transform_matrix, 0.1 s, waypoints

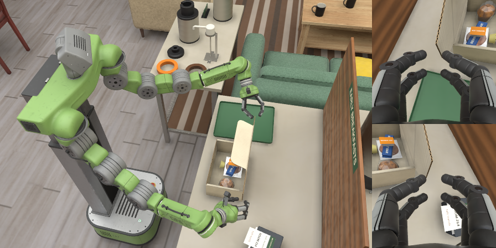R 751 -222 205, 42 67 -61, 91 -31 29, 24, tips 19 -20 147, 18 20 147, -18 20 147, -18 -20 147. L 751 269 207, 42 -65 -64, -91 -30 -30, 24, tips 19 20 147, 18 -20 147, -18 -20 146, -18 20 147. Base. Camera 771 -825 1477, -21 59 -78, 97 25 -7
right matrix: -0.004 0.906 0.423 0.751 0.673 -0.311 0.671 -0.222 0.740 0.287 -0.608 0.205; gripper: 0.024; thumb: 0.019 -0.020 0.147; index: 0.018 0.020 0.147; middle: -0.018 0.020 0.147; ring: -0.018 -0.020 0.147
left matrix: -0.003 -0.908 0.418 0.751 -0.702 -0.296 -0.647 0.269 0.712 -0.295 -0.637 0.207; gripper: 0.024; thumb: 0.019 0.020 0.147; index: 0.018 -0.020 0.147; middle: -0.018 -0.020 0.146; ring: -0.018 0.020 0.147
base: 0.000 0.000 0.000

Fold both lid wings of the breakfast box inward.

right matrix: -0.003 0.906 0.423 0.750 0.673 -0.311 0.671 -0.201 0.740 0.287 -0.608 0.199; thumb: 0.019 -0.018 0.147; index: 0.018 0.019 0.147; middle: -0.018 0.018 0.147; ring: -0.018 -0.018 0.147
left matrix: 0.003 -0.901 0.433 0.751 -0.704 -0.310 -0.639 0.236 0.711 -0.303 -0.635 0.207; thumb: 0.019 0.019 0.147; index: 0.018 -0.019 0.147; ring: -0.018 0.019 0.147
